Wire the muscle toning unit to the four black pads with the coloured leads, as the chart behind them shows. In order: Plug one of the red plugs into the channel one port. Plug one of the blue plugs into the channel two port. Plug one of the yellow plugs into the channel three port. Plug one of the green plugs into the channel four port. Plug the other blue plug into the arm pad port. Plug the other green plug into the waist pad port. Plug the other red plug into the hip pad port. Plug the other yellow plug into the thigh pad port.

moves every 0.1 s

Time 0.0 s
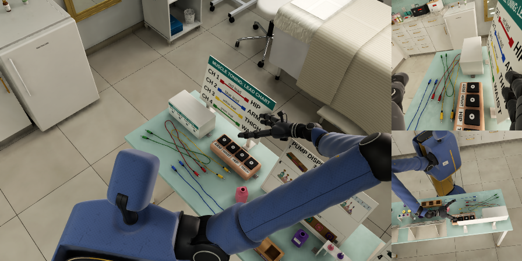C553 R566802490424547545561531573152t500408677i515590678m485590678e615678374

R499498499
hold
hold
R498499499
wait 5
Rt500501500i500499500m500499500
R499498499t500509500i500491500m500491500e506506496
R499497499t500512500i500488500m500488500e509509492
Rt500511499i500489499m500489499e508508494
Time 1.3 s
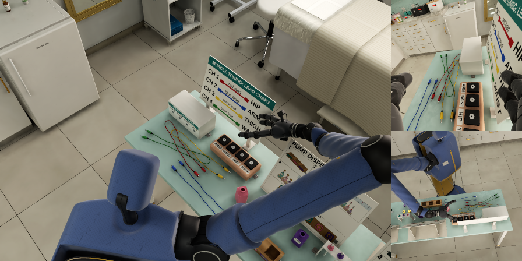C553 R566802490424547545561531573142t500417677i515581679m485581679e617680372

Rt500508499i500490499m500490499
Rt500506500i500489500m500489500
Rt500506500i500488500m500488500
Rt500506500i500488500m500488500
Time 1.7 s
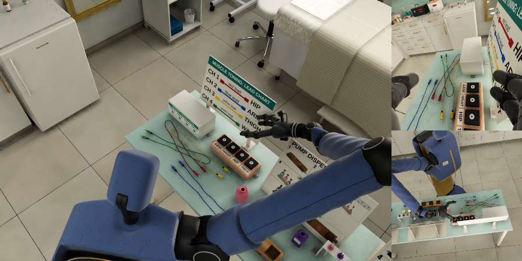C553 R566802490424547545561531573119t500426677i515567678m485567678e617680371

Rt500507500i500488500m500488500
R498497498t500508500i500488500m500488500
Rt500509500i500488500m500488500
Rt500509500i500488497m500488497
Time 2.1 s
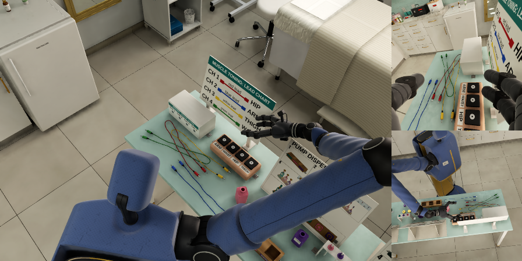C553 R566801490424547545561531573094t500436677i515553678m485553678e617680371

R498498499t500509500i500488491m500488491
Rt500510500i500487485m500487485
Rt500510500i500488486m500488486
Rt500511494i500489491m500489491
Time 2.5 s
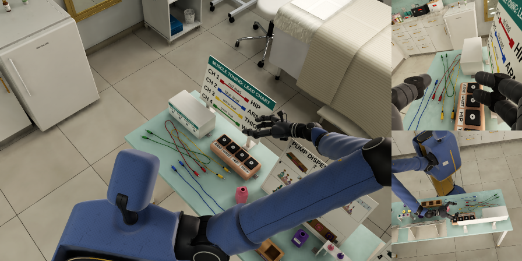C553 R565801490424547545561531573064t500448677i515535664m485535664e617679371

Rt500512489i500490497m500490497
R499496499t500512484i500494499m500494499e504501501
R499492499t500512488i500495500m500495500e504497501
R498487499t500509493i500495500m500495500e503493501
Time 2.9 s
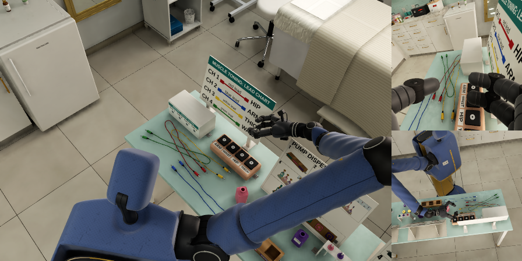C553 R566800490424547545561531573039t500464661i515526660m485526660e617678371

R498484499t500507498i500495500m500495500e503489501
R499480499t500505500e503485501
R499476499t500505500e503483500
R498473499t500503500e503482498
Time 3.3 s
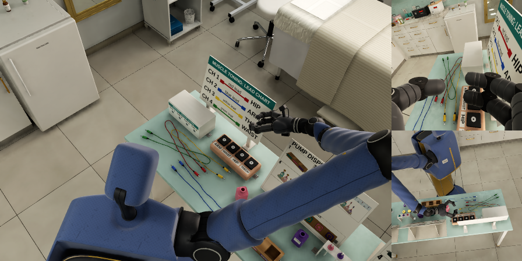C553 R566792490424547545561531573026t500472659i515521660m485521660e616670370

R498473499t500504498i500497499m500497499e503481498
R499474499t500503500i500500499m500500499e503481499
R499477499t500503499i500498499m500498499e503483501
R499478500t500502501i500501501m500501501e504484501
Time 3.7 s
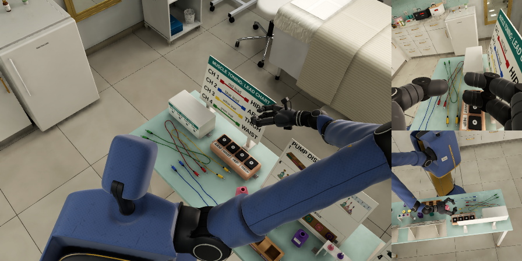C553 R566781490424547545561531573021t500476658i515520659m485520659e616661370

R498478500i500501501m500501501e504484501
R498478499e504483501
R498478498e503483501
R499479499e504484501
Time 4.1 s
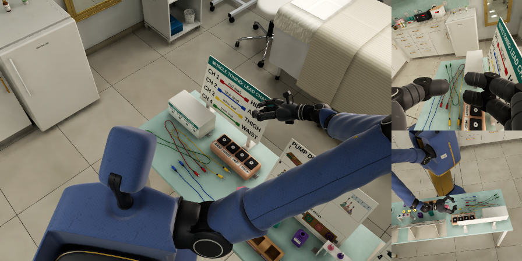C553 R565772490424547545561531573020t500477659i515520660m485520660e616652370

R499478499e504483500
R499478499e504483501
R498476499e503482500
R498477499e503483501
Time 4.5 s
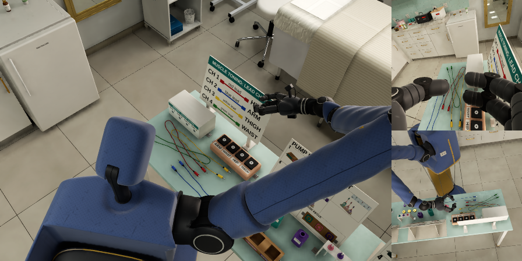C553 R566763490424547545561531573020t500477659i515520660m485520660e616643370

R498478499e504483501
R498478499e504483501
R499477499e503483500
R499478499e503484500
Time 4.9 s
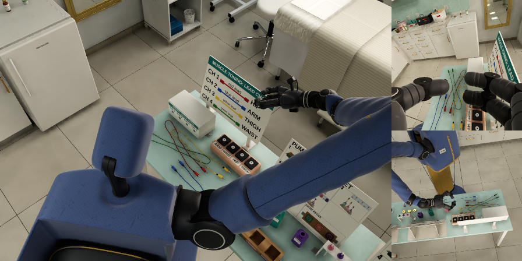C553 R566754490424547545561531573020t500477659i515520660m485520660e616634370

R498479499e504485501
R498479499e504484501
R498478499e504484501
R498478499e504483501
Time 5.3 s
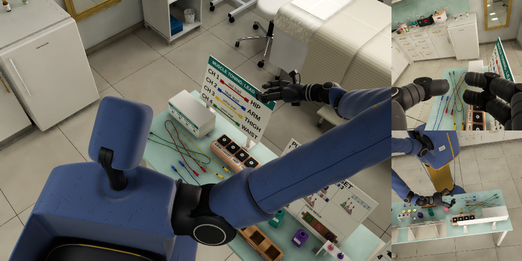C553 R566746490424547545561531573020t500477659i515520660m485520660e616625370

R498477499e504483501
R499478499e504483501
R499477499e504483500
R498478499e504483501
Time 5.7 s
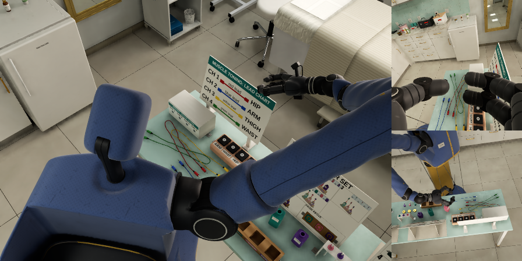C553 R566736490424547545561531573020t500477659i515520660m485520660e616616370

R498477499e503483501
R498479499e503484501
R498482499e504486502
R498486498e506488504
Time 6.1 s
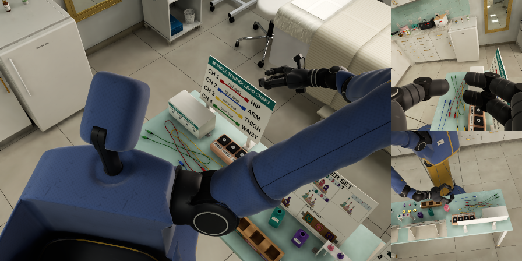C553 R565728490424547545561531573020t500477659i515520660m485520660e616607370

R499490499e505493503
R499494499e504499501
hold
hold
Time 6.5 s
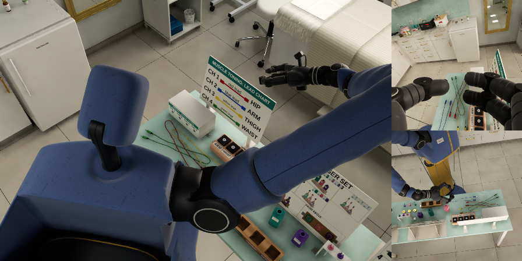C553 R566726490424547545561531573020t500477659i515520660m485520660e617604371

hold
B500505496
B500512489
B500519482
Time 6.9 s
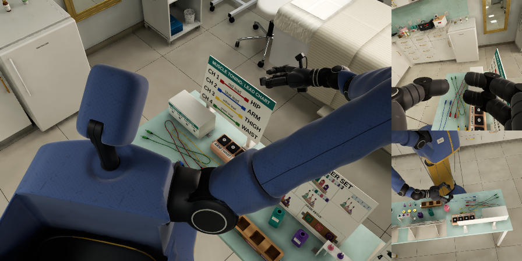C553 R566726488425547546563531571020t500477659i515520660m485520660e614604369

B500525476
B500532470
B500539464
B500546458
